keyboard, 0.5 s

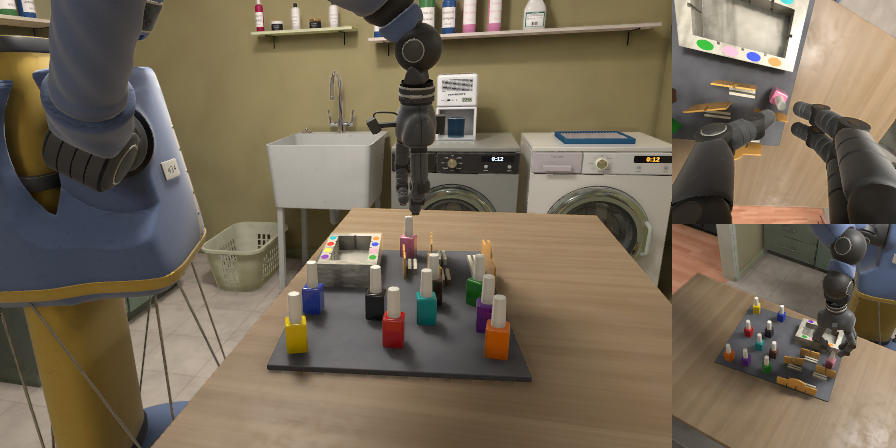R 135 227 897, 0 99 15, -2 -15 99, 21, tips 0 -23 176, 15 21 178, -15 21 178. Base. Camera 348, -1 29 96, 100 3 0

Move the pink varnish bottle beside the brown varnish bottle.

> f5 w2
